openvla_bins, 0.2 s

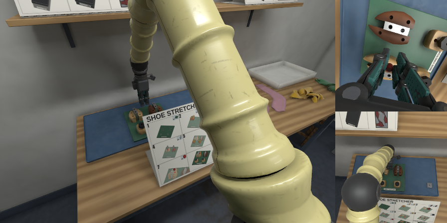R -136 -60 884, 1 78 63, 40 58 -71, 17. Base. Head -31 39. Camera 639, 0 -77 -63

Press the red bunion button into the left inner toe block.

115 141 136 128 124 125 1 128 128 128 128 128
